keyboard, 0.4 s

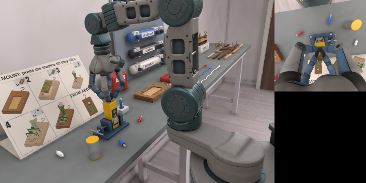R -133 294 727, 0 100 0, -100 0 -2, 28, tips 0 -24 156, 23 0 157, 0 24 156, -23 0 157. Base. Camera 1307, -3 37 93, 100 7 0

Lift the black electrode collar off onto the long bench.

> q46 x15
